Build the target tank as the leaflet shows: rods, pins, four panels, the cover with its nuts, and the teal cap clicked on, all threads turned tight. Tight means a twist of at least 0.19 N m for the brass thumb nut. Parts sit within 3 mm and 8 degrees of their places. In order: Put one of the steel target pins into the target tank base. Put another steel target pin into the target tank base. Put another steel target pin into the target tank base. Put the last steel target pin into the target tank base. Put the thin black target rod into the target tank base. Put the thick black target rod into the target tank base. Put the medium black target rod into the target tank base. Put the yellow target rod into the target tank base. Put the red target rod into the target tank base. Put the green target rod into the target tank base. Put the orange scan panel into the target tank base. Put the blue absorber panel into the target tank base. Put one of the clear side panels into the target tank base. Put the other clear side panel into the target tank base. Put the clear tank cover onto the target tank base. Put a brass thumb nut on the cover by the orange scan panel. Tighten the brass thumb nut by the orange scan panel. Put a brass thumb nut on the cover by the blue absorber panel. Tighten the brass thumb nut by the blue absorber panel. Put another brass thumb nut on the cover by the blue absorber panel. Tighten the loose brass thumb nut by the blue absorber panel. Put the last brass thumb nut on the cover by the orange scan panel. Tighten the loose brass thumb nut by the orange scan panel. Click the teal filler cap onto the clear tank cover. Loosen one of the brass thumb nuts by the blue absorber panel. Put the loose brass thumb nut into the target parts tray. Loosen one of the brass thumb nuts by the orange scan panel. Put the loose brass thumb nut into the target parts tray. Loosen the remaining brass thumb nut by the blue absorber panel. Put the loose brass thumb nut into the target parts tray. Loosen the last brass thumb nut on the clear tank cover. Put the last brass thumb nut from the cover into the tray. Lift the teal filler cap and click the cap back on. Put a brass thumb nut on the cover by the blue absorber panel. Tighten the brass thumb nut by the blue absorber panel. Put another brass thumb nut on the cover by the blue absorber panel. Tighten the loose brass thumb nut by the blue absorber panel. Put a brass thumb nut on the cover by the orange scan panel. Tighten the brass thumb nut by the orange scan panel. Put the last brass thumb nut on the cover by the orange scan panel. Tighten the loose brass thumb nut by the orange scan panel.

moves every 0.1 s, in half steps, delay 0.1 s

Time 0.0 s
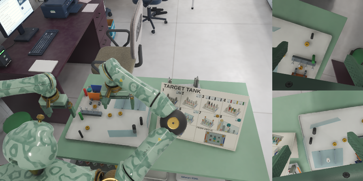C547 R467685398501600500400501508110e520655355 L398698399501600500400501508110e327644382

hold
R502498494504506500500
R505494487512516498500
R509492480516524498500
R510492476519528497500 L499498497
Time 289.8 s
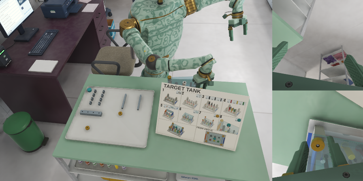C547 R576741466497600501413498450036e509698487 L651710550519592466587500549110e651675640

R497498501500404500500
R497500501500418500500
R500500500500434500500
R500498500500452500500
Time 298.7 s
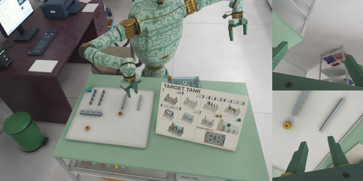C547 R473733457501600499578500563039e414680501 L651710550519592466587500549110e651675640

R418512463499474502500
R440532472499476502500
R460552483499478502500
R480558491499480502500
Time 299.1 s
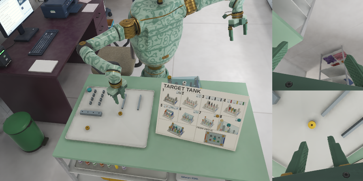C547 R456737449501600500563499577039e410681506 L651710550519592466587500549110e651675640

R493556497499482502500
R501556498497484501500
R502554501497486501500
R502546501500488500500
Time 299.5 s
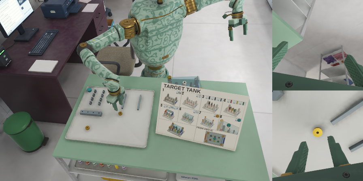C547 R454749448500600500552500585039e411683505 L651710550519592466587500549110e651675640

R500534500
R500518500500498500500
hold
hold
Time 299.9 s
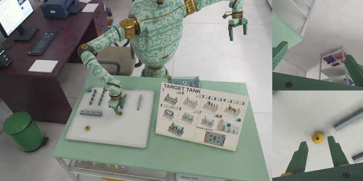C547 R454757448500600501547500588039e412684504 L651710550519592466587500549110e651675640

hold
R500518500
R500534500
R500534500
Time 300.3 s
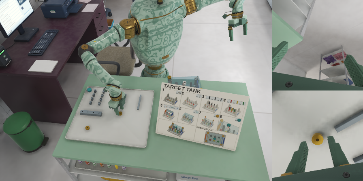C547 R454760448500600500547500588039e412684504 L651710550519592466587500549110e651675640

R500524500
R499512502
hold
hold
